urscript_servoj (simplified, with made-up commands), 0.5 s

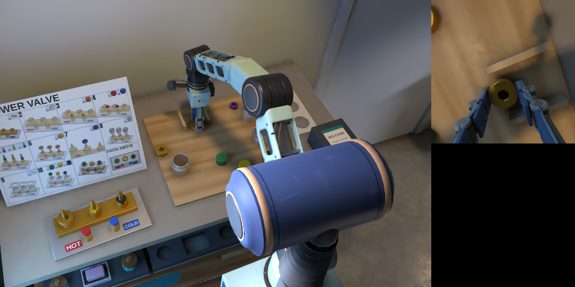R joints 6 51 13 71 -11 60 -73, 646 16 38, 0 0 -100, 99 -16 0, 42. Torso joints 348. Base. Camera -262 390 1193, 55 -27 -79, -39 -92 5
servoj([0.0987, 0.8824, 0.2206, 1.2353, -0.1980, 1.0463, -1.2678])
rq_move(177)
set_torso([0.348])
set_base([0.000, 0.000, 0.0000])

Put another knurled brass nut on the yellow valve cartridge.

servoj([0.0988, 0.7498, 0.3060, 1.2755, -0.2260, 1.1447, -1.4724])
rq_move(196)
